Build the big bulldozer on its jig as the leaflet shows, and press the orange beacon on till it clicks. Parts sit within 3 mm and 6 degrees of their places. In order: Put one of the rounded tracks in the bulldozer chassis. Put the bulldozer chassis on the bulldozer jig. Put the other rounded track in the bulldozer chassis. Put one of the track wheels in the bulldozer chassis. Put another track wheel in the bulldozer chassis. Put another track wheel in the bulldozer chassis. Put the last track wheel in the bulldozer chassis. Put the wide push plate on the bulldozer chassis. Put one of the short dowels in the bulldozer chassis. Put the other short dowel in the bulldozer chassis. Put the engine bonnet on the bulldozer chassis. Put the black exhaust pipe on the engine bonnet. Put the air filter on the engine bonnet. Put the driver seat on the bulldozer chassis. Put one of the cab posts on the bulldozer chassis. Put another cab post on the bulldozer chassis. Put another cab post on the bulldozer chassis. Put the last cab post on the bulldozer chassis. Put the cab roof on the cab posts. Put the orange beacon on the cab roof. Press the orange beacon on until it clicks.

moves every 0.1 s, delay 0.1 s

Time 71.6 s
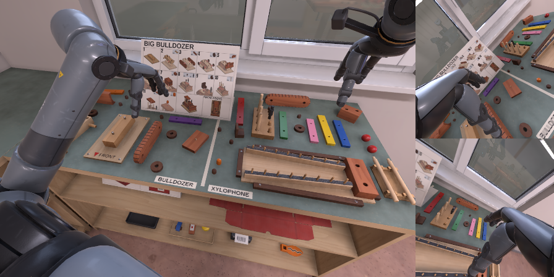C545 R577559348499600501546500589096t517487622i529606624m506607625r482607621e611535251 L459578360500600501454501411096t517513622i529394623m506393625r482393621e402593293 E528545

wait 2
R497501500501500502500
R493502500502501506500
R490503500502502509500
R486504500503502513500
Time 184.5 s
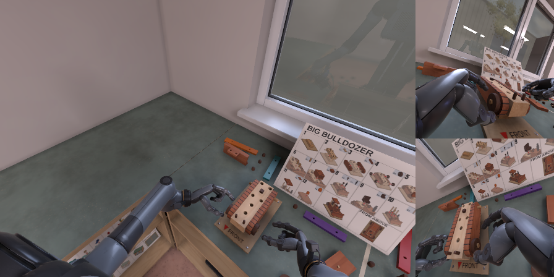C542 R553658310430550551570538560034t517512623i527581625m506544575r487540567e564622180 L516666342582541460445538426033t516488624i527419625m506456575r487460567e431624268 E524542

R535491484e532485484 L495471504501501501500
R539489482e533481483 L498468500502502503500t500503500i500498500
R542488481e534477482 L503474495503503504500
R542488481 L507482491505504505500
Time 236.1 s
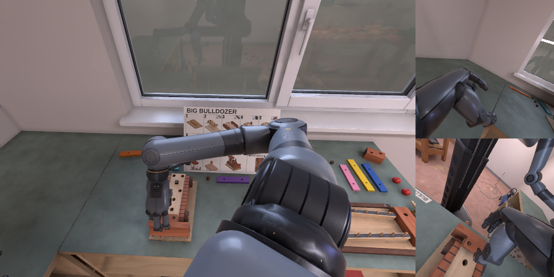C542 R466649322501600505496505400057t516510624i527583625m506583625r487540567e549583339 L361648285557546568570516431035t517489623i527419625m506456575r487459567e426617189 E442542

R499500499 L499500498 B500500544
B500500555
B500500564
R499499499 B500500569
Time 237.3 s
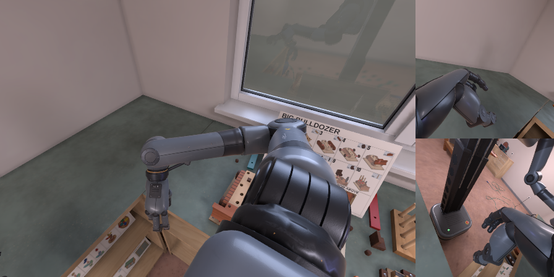C542 R466649322501600505496505400057t516510624i527583625m506583625r487540567e549583340 L361648284557546568570516431035t517489623i527419625m506456575r487459567e426617190 E442542

L502500502 B494500501
B484500498
B471500499
B460500500
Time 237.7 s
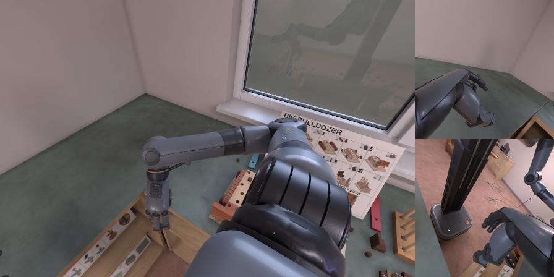C542 R467649321502600505496505400057t516510624i527583625m506583625r487540567e551582338 L362648284557546568570515431035t517489623i527419625m506456575r487459567e428617188 E442542

R504498497 B450500500
B443500500
L501499500 B439500501
B438500501
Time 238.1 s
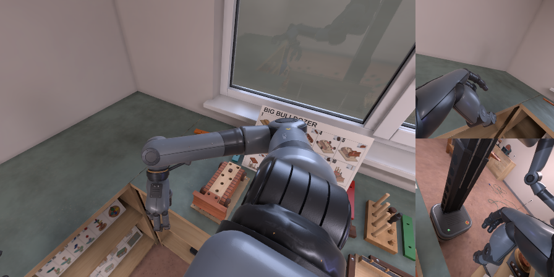C542 R466649322501600505496505400057t516510624i527583625m506583625r487540567e549583339 L361648285557546568570516431035t517489623i527419625m506456575r487459567e426617190 E442542

B439500501
B442500500
B448500500
B456500500
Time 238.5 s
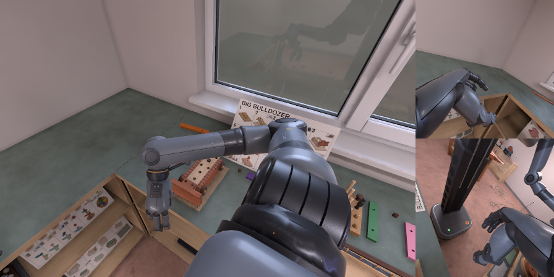C542 R466649322501600505496505400057t516510624i527583625m506583625r487540567e549583340 L361647285556546568570516431035t517489623i527419625m506456575r487459567e425617190 E442542

B467500500
R498501501500500499500 B480500500
B492500500
B499500495
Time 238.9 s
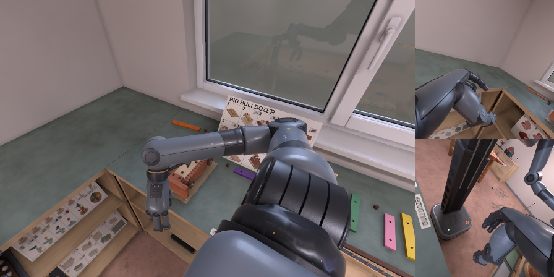C542 R466649322501600505496505400057t516510624i527583625m506583625r487540567e548583340 L361647285556546568570516431035t517489623i527419625m506456575r487459567e425617190 E442542

R497501502 B501500485
B500500472
L502498501 B500500460
R503500500 L503498501 B500500450
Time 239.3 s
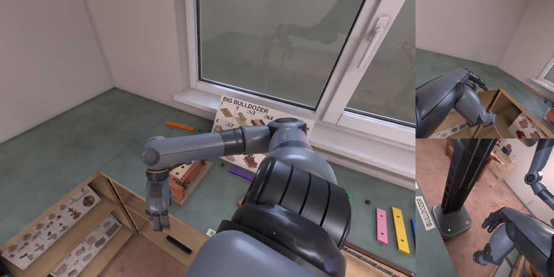C542 R467649322502600505496505400057t516510624i527583625m506583625r487540567e549583340 L362648285557546568570516431035t517489623i527419625m506456575r487459567e426617190 E442542

R502500501 B500500443
L500501501 B500500436
B500500431
B500500426
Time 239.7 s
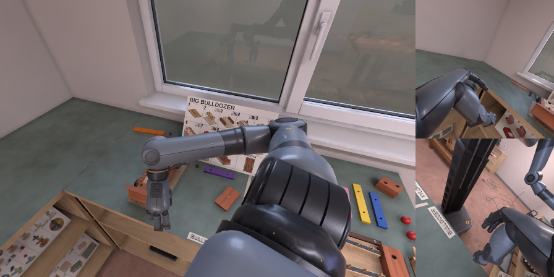C542 R467649322502600505496505400057t516510624i527583625m506583625r487540567e550582339 L362648285557546568570516431035t517489623i527419625m506456575r487459567e427617190 E442542

B500500423
L501499501 B500500421
B500500422
B500500425
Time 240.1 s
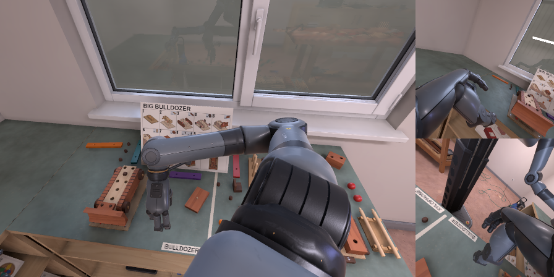C542 R467649322502600505496505400057t516510624i527583625m506583625r487540567e549582339 L362648285557546568570516431035t517489623i527419625m506456575r487459567e426617190 E442542

L500500499 B500500429
B500500435
B500500442
B500500450
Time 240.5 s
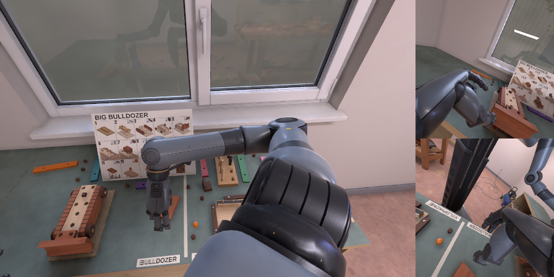C542 R467649322501600505496505400057t516510624i527583625m506583625r487540567e549582339 L362648285557546568570516431035t517489623i527419625m506456575r487459567e426617190 E442542

L499500498 B500500460
B500500471
R499500499 B500500482
B500500492
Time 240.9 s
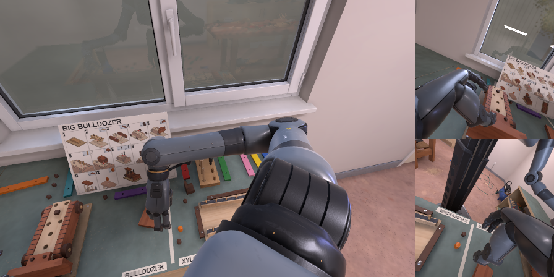C542 R467649322501600505496505400057t516510624i527583625m506583625r487540567e549583339 L361648285557546568570516431035t517489623i527419625m506456575r487459567e426617190 E442542

R499500499 L499500498
hold
hold
hold
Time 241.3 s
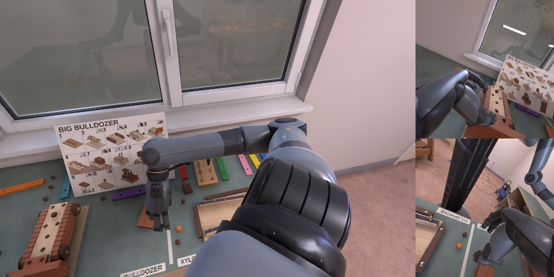C542 R467649322502600505496505400057t516510624i527583625m506583625r487540567e549583339 L361648285557546568570516431035t517489623i527419625m506456575r487459567e426617190 E442542

hold
R501496502500502500500t500505500i499495500m500495500
R503492504500505500500t500511500i499489500m500489500
R506489507500509500500t500512500i499488500m500488500
R509489512500512500500t500511500i499488500m500488500
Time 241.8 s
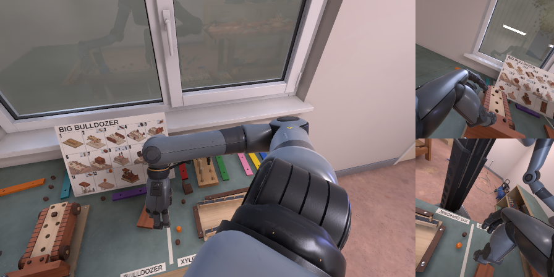C542 R467647323502600505491505401044t516516624i526577625m506576625r487540567e552580339 L361648285557546568570516431035t517489623i527419625m506456575r487459567e426617190 E442542

R510490515499515500500t500505500i500495500m500495500
R511492516499518500500t500503500i500496500m500496500
R512495517500519500500t501500500i500499500m500499500
R512496517500518500500t501506499i500496500m500496499r500500499
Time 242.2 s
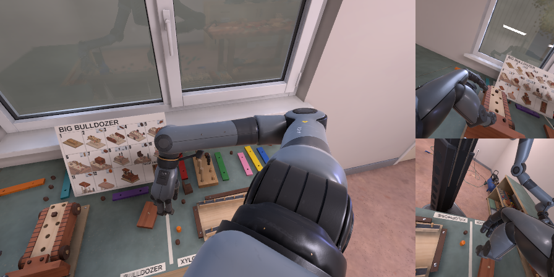C542 R472643330503600504466504406028t517524624i525568625m506568625r487540567e561572337 L361648285557546568570516431035t517489623i527419625m506456575r487459567e426617190 E442542

R512497517499518501500t500502500i500499500m500499500r500499500
R512499516500518501500t500506499i500497499m500497499r500500499
R512499516500518500500t499500500i500501500m500501500r500500501
R511499517500518500500t500499500
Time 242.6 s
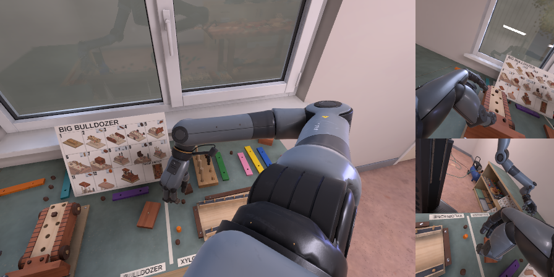C542 R477642337503600503442504419021t517528623i525565624m506566624r487540566e569566333 L361648285557546568570516431035t517489623i527419625m506456575r487459567e426617190 E442542

R511500517500518500500
R512500517500518500500
R512500517500519501500e515496487
R512500517500519501500
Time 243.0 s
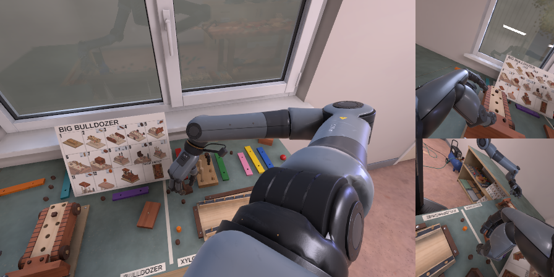C542 R482641345503600501421503438024t517526623i525567625m506567624r487540567e576564328 L361648285557546568570516431035t517489623i527419625m506456575r487459567e426617190 E442542

R512500516500518500500
R511500516500518500500
R511500517500518500500
R511500517500518500500
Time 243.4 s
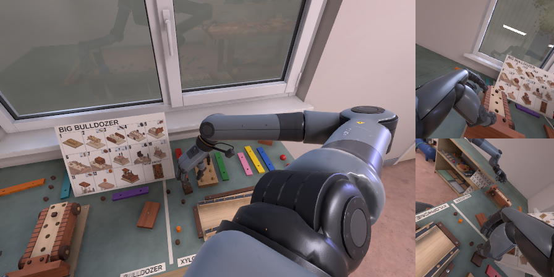C542 R487641352502600500407502463024t517526623i525567625m506567624r487540567e581565322 L361648285557546568570516431035t517489623i527419625m506456575r487459567e426617190 E442542

R512500516501518501500
R512500516501518501500e509497489
R512500516500518500500e508501489
R511501517500518500500e509511485
